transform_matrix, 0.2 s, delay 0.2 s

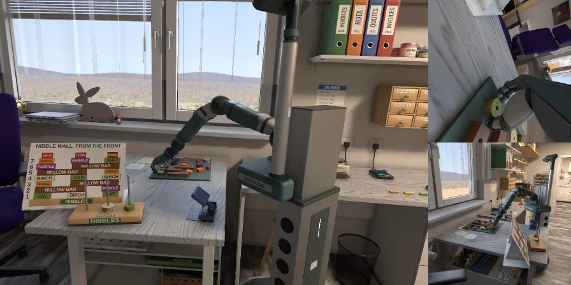R 743 233 782, 34 -28 -90, 65 76 0, 43, tips 15 18 124, 24 76 125, 6 76 125. Base. Camera -657 959 1341, 76 -61 -23, -62 -78 4
matrix: -0.684 0.647 0.336 0.743 0.583 0.762 -0.282 0.233 -0.438 0.003 -0.899 0.782; gripper: 0.043; thumb: 0.015 0.018 0.124; index: 0.024 0.076 0.125; middle: 0.006 0.076 0.125
base: 0.000 0.000 0.000

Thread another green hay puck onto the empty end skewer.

matrix: -0.685 0.646 0.338 0.743 0.582 0.764 -0.279 0.233 -0.438 0.006 -0.899 0.779; gripper: 0.038; thumb: 0.015 0.019 0.124; index: 0.024 0.069 0.125; middle: 0.007 0.074 0.125
base: 0.000 0.000 0.001
